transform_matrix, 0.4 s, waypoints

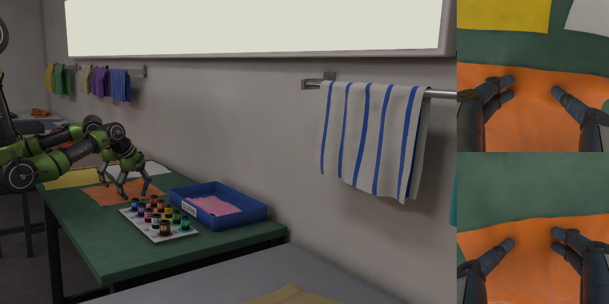R 522 -85 19, 0 1 -100, -100 1 0, 49, tips 0 -34 146, 12 33 147, -12 33 147. L 515 104 19, 0 0 -100, 100 1 0, 50, tips 0 34 146, 12 -33 147, -12 -33 147. Base. Camera 18 -1484 487, 53 82 -21, 84 -54 0
right matrix: -0.010 -1.000 0.001 0.522 -1.000 0.010 0.005 -0.085 -0.005 -0.001 -1.000 0.019; gripper: 0.049; thumb: 0.000 -0.034 0.146; index: 0.012 0.033 0.147; middle: -0.012 0.033 0.147
left matrix: -0.011 1.000 -0.001 0.515 1.000 0.011 0.003 0.104 0.003 -0.001 -1.000 0.019; gripper: 0.050; thumb: 0.000 0.034 0.146; index: 0.012 -0.033 0.147; middle: -0.012 -0.033 0.147
base: 0.000 0.000 0.000

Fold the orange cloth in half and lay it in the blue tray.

right matrix: -0.010 -1.000 0.002 0.522 -1.000 0.010 0.005 -0.085 -0.005 -0.001 -1.000 0.017; gripper: 0.050; middle: -0.012 0.032 0.147
left matrix: -0.011 1.000 -0.001 0.515 1.000 0.011 0.003 0.103 0.003 -0.001 -1.000 0.017; index: 0.012 -0.034 0.147
